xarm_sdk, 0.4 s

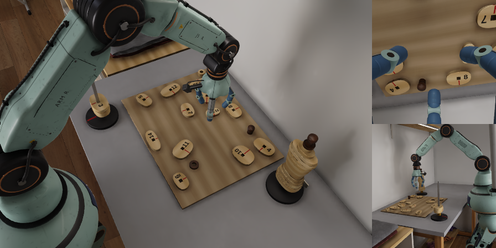R 540 -80 161, 0 0 -100, 82 57 0, 69, tips 0 -43 146, 36 21 146, -37 21 146. Base. Camera 3 -503 961, 43 43 -80, 73 -68 2
arm.set_servo_cartesian([540.0, -80.5, 160.9, -180.0, 0.0, 124.9])
arm.set_gripper_position(412)
arm.move_thumb(0.0, -42.9, 146.3)
arm.move_index(36.1, 21.4, 146.4)
arm.move_middle(-36.7, 21.4, 146.4)
base.move(0.0, 0.0, 0.0)

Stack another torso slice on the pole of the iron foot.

arm.set_servo_cartesian([592.0, -160.8, 115.4, -179.7, 0.6, 128.7])
arm.set_gripper_position(413)
arm.move_thumb(0.0, -42.7, 146.8)
arm.move_index(36.9, 21.4, 146.4)
arm.move_middle(-36.9, 21.4, 146.5)
